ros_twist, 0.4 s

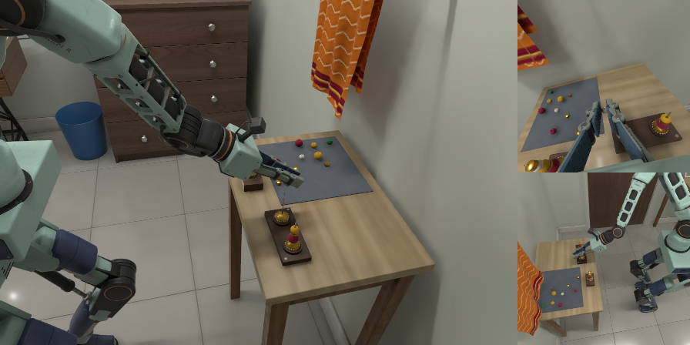R 621 42 112, 81 10 -57, 13 -99 1, 14. Base. Camera 441 -561 653, 13 75 -65, 99 -13 5

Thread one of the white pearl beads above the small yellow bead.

twist: {linear: {x: -0.033, y: -0.189, z: 0.074}, angular: {x: 0.00, y: 0.00, z: -0.31}}
gripper: {position: 0.009}
cmd_vel: {linear: {x: 0.000, y: 0.000}, angular: {z: 0.000}}
